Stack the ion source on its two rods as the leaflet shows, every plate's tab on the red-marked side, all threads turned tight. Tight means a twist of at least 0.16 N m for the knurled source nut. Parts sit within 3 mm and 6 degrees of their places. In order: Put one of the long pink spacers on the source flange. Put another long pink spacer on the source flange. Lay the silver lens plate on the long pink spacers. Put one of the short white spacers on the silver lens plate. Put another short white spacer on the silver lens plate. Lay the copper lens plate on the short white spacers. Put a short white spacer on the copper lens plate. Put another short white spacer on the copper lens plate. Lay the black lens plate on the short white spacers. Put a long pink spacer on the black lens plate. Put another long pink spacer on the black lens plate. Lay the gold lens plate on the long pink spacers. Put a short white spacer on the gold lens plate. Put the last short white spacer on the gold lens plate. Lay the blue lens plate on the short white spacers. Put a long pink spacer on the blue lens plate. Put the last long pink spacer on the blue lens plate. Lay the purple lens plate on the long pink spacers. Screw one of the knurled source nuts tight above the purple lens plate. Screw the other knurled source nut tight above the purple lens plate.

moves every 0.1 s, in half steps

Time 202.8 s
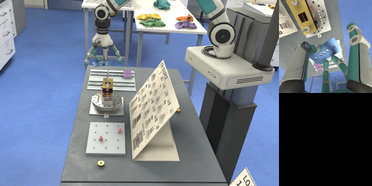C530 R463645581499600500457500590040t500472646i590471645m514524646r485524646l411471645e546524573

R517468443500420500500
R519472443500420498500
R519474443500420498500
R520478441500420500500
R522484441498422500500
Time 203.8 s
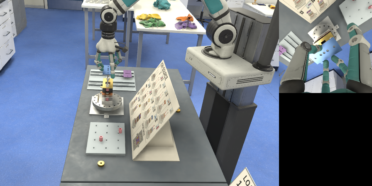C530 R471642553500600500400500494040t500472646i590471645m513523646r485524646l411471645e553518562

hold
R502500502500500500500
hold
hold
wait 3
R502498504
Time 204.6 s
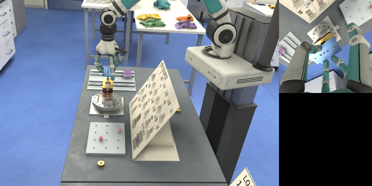C530 R471643553500600500400500494040t500472646i590471645m513523646r485524646l411471645e552519561

hold
hold
hold
R502500502
R502504502
R502506502500502500500
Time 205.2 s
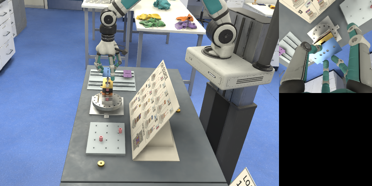C530 R471644554500600500400500495040t500472646i590471645m513523646r485524646l411471645e552519562

R502508502
R502508502
R502508502
R502508502
hold
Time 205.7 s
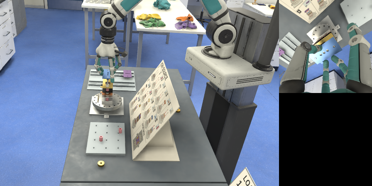C530 R471646554500600500400500495040t500472646i590471645m513523646r485524646l411471645e551520562

R502502500
hold
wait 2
R502500502
R502504502
R502510502
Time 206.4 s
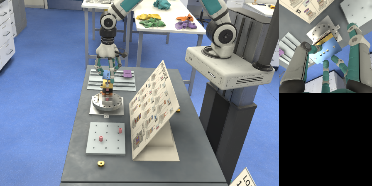C530 R471647554500600500400500495040t500472646i590471645m513523646r485524646l411471645e550520561

R502510502
R502506502
R498500502
R500498502
R502498502
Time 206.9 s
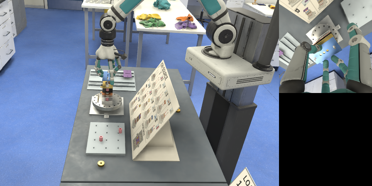C530 R471649554500600500400500495040t500471647i590471645m513523646r485524646l411471645e549521561

R506500502
R508500502
R506498500
R502498498
R500500500
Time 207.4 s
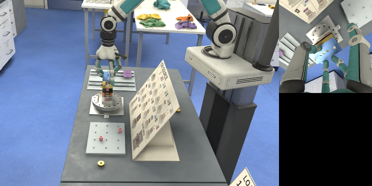C530 R471649554500600500400500495040t500471646i590471645m513523646r485524646l411471645e549521561

R500502502
R502502502
R502502502
hold
hold
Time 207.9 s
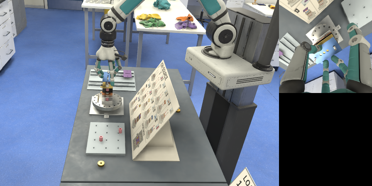C530 R471650554500600500400500495040t500471646i590471645m513523646r485524646l411471645e549521561

hold
R502508500
R502520500
R502524502
R502520502m495488494l499500500
R502510502t500510495i506498497m498492496r504492496l493498497
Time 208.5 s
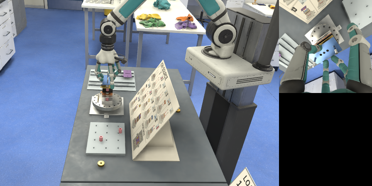C530 R471655554500600500400500495040t500471646i590471645m513523646r485524646l411471645e546523561

Rt500500499i514495491m504500500r498500499l485495492
Rt500493500i518494489m508506501r494505500l482494489
Rt500492500i516495489m509507501r493507500l483494487
Rt500492501i511496491r494506501l490497492
Rt500497500i506498495m502503500
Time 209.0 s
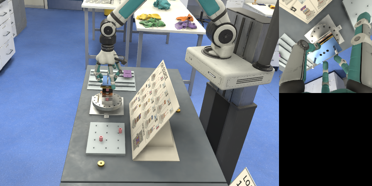C530 R471656554500600500400500495056t500464646i609465633m521529646r479529646l391464633e546524561

Rt500499500r499501500l496499496
hold
Rl497499497
Rl496499496
Rl496499496
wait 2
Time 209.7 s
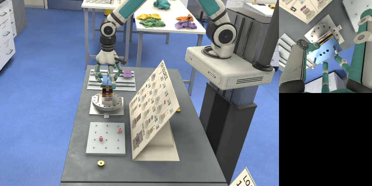C530 R471655554500600500400500495058t500463646i613464629m522530646r478530646l389464631e546524561

R502476500t500503500m498497500r502498500l498499498
R502452500t500506500m496495500r504495500
R502428498500498500500t500509500m494492500r506493500
R503420490500496500500t500511500m493491500r506491500
R500432462500486500500t500511500m493490500r507491500
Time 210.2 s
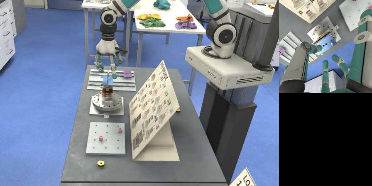C530 R471640552499600500400499493038t500473646i613464629m515522647r484522646l389464631e553518561

R502458430500476500500t500501500m499499500r500499500
R502486406500468498500t500506497i498501502m496495497r504495498l500500499
R500508396500464498500t500502500i500500499m499498500r501499500l498499498
R500526394498462500500m498497501r502497501
R502534394498462500500t500501502i501499499m499498501r502498501l497499497
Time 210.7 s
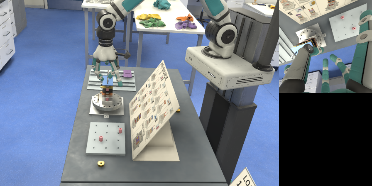C530 R471641525500600500407500462027t500479646i612464629m512517647r487518647l389464630e552520552

R504542398498462500500t500501499m499498499r501498499
R504548402498460500500t500509496i498500502m495493496r505493496l501501501
R502554406498460502500t500501499i499500501m499499499r501499499l498500498
R502558408498462502500t500504499i498501502m497496499r503497499l499500499
R501566412498462500500t500506498i494502505m497495498r503495498l502500501
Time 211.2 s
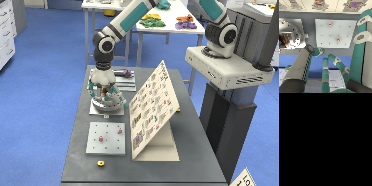C530 R472655499500600500427500432017t500484644i612463630m509513645r490514645l391465633e545530538

R501572418500462500500t500508496i494502505m496494497r504494497l505501504
R502580432500466502500t500496502i502500498m503504502r498503502l496499496
R501582448498472502500t500492504l495499496
R502568470498484502500l494498495
R501550490
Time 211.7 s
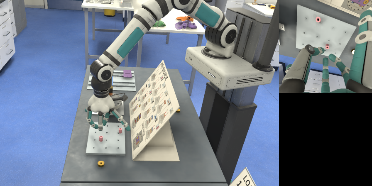C530 R472676484500600501446501416021t500481646i612464630m511515646r489515646l391465633e538546526

R502526500498500500500l496499496
R502510504498500500500l497499497
Rl497499497
hold
Rl496499496
hold
R500500502l497499497
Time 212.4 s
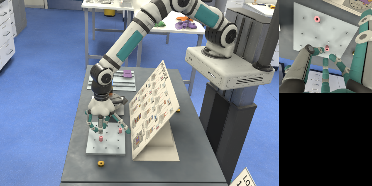C530 R472678484500600500446500416023t500481646i612464629m511515646r489516646l389464631e537548525

R502508498500498500500
R502520494500496500500
R502530494500496500500
R502536498500496500500
R502532500
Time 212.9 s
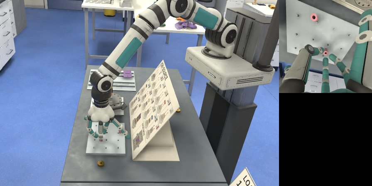C530 R472686482500600500448501414023t500481646i612464629m511515646r489516646l389464631e535553523

R500522500
R502510502
hold
hold
hold
Rt500502500m499499500r500499500l498499498
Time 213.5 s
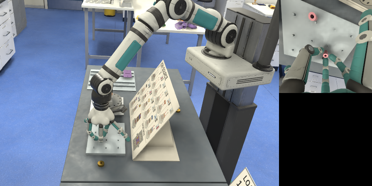C530 R472688482500600500448500414023t500481646i612464629m511515646r489516646l389464631e534555523

R500498502t500505500m497496500r502496500
hold
Rt500505500m497496500r503496500
Rt500505500m497496500r503496500
Rt500505500m498498500
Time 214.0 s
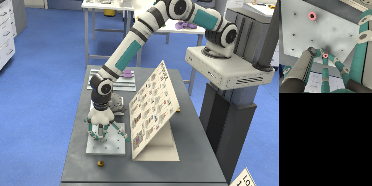C530 R472688482500600500448500414012t500486647i612464629m508512647r491512647l387463629e534555523

Rt500501500m499499500r501499500
R502500502t500504497i499500501m498496497r502497498l501500500
Rt500507495i496501504m496494496r504495496l503501503
Rt500510494i494502505m495492495r505494495l506502506
Rt500509495i494502505l507502506
Ri494502505r504494496l507502505
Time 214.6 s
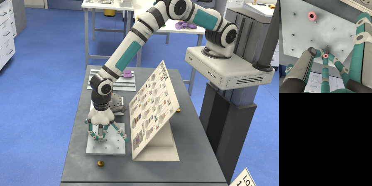C530 R472688482500600500448500414010t500487646i607465634m508511647r492511646l393465635e534555523

R502494502i494502505l506502505
R502476502i494502504
R502454506i494502504l505502504
R501434518i494502504l503501502
R500422536i493502504l501501501
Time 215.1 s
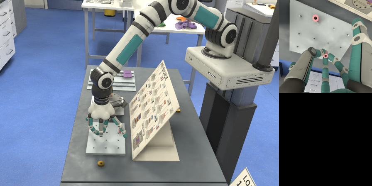C530 R472680483500600500448500414010t500487647i599468640m508511647r492511646l401468640e537549525

R500418558
R503422574
R503430584500502500500i496501502
R503434590i496501502
R502438592
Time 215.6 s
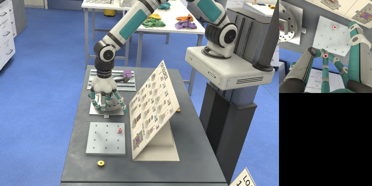C530 R472660503499600500448499415010t500487647i592470644m508511647r492511646l401468640e543532538

R502440594500502498500
R502444596
R502446596502502500500
R504448598
R504452596
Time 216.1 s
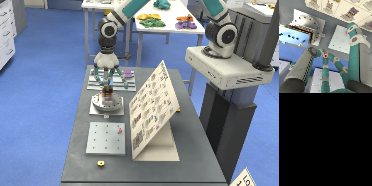C530 R473646528499600500446500416010t500487647i590470645m508511647r492511646l401468640e551521552

R503462590
R503472576500502500500
R503492550
R502508526
R501512510
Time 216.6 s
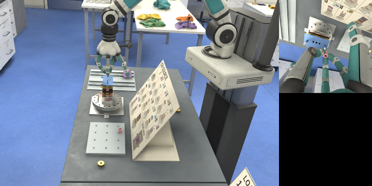C530 R473641545500600499446499416010t500487647i590470645m508511647r492511646l400468640e554518559

hold
R502500500i499501500r503494497
hold
hold
hold
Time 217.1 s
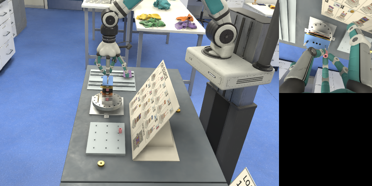C530 R473642545500600500446500416010t500487647i589471645m508511647r492511646l400468640e554518559

R500500502t500513492m494490493r506492494
R500504502t500514492m493489493r506491494
R502506502
R502508502
R502510502m493489493
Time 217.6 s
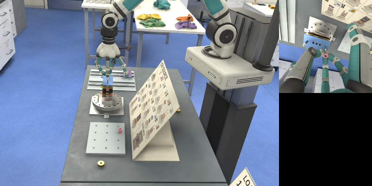C530 R473644545500600500446500416010t500488646i589471645m508510646r492511646l400468640e553519558

R502510502
R502510502
R502508502
R502508502
R502510502
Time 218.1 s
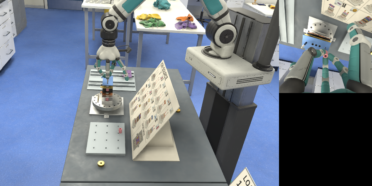C530 R473647545500600500446500416010t500488646i589471645m508510646r492511646l400468640e551520558

R502510502
R502510500
R502510500
hold
hold
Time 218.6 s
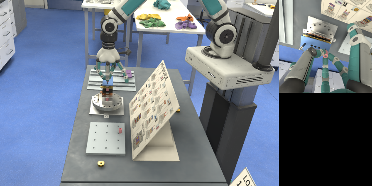C530 R473649545500600500446500416010t500488646i589471645m508510646r492511646l400468640e550521558

R502496502500500500500
hold
hold
R502508502
R502516502
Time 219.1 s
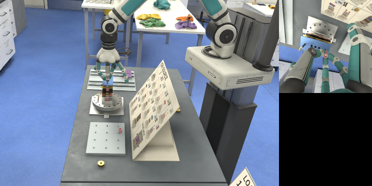C530 R473650545500600500446500416009t500488646i589471645m508510646r492511646l400468640e550521558

R502520502
R502516502t500510494m494493495r504493496
R502510502t500504498m498498498r501497498
Rt500499500m500501500r500501500
hold
Rt500499500m501500500r499501500
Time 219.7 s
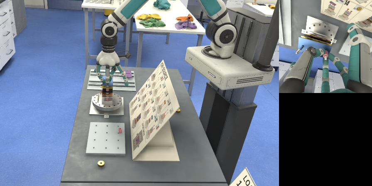C530 R473653545500600500446500416013t500486647i589471645m509511647r492512646l400468640e548522558

Rt500499500m501501500
Rt500497500i502499499m502503500r498502500l499500499
Rt500495500i509497495m503505500r497504500l495498496
Ri513496493m502504500l491497493
Ri517494490r498502500l492497494
Ri514495490
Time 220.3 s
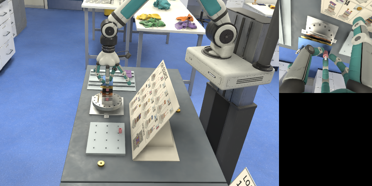C530 R473653545500600500446500416023t500481647i605466636m512515647r489516646l394466636e548523558

Ri510496492l493497494
Rl494498494
Ri505499495l496499496
Rl496499496
R502494500i504499496l498499498
R502478500l498499498
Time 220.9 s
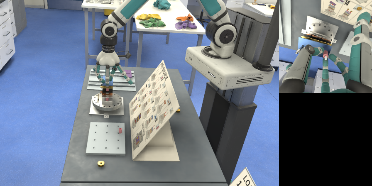C530 R473653545500600500446500416023t500480647i609465633m512516647r488516646l392465633e548522558

R502460502i504498496l498499498
R504446500500498500500
R504444492500492500500i504499496l495498495
R512464471500478500500l494498494
R519492449500462500500
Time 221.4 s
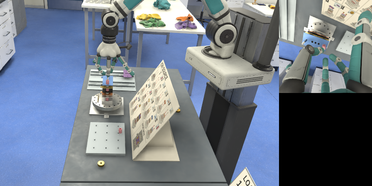C530 R474642542500600500452500412023t500480647i610464631m512516647r488516646l391464633e554518558

R526520431500444500500i502499498l496499496
R531538424500432500500
R531550422500426498500l496499496
R531554424500426500500i503499497l496499496
R528556428498426500500
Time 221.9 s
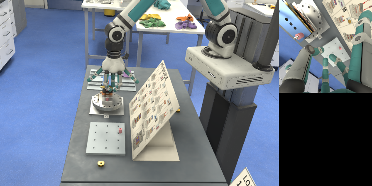C530 R481652522500600501512501401023t500480647i611464631m512516647r488516646l391465633e552521548

R530558430498426500500
R528560432498426500500
R526562431500426500500
R524564435500432500500
R523562443498444500500
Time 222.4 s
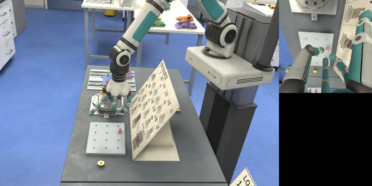C530 R488669503500600501572500430023t500480647i611464631m512516647r488516646l391465633e547530536

R516550465498468502500
R509536485498488502500
R504520496
R502508500
hold
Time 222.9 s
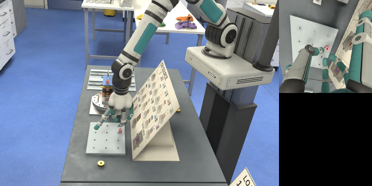C530 R490678497500600500581500442023t500480647i611464631m512516647r488516646l391465633e544535531

hold
hold
R504510504
R508522504
R508532504
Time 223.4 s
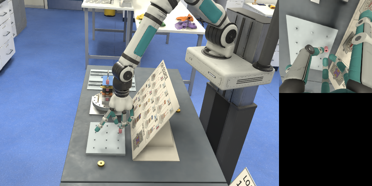C530 R491681498500600500581500442023t500480647i611464631m512516647r488516646l391465633e543537530

R506534504
R504532504
R502522502
R502510502
R502502504
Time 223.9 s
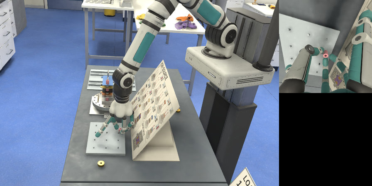C530 R492688498500600500581500442023t500480647i611464631m512516647r488516646l391465633e541541528

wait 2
Rt500502500i502500498m499499500r501500501
Rt500505500m497496500r502497501
Rt500505500r503497500
Rt500505500i502499498m497496500r503495500
Rt500505500m497496500r504495500
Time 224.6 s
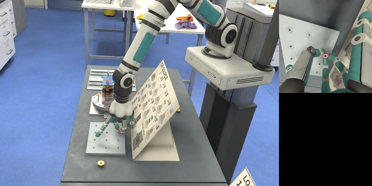C530 R492688498500600500581500442015t500486647i610465632m509512647r491513647l391465633e541541528

Rt500505500m497496500r503495500
Rt500501499m499499499r501498499
Rt500504497i501500499m497497497r503496497l497499497
Rt500508495i498501502m496494496r505494495l500500499
Rt500510494i495502505m495493495r505493494l503501503
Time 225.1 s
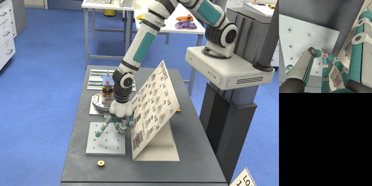C530 R492688498500600500581500442011t500487647i611464631m508511647r492511647l391465633e541541528

Ri493502506m495494496r505493495l505501504
Rt500509495i493502506l505501504
R500496502i494502505l505501503
R500478502i495501503l504501503
R502456502500502500500
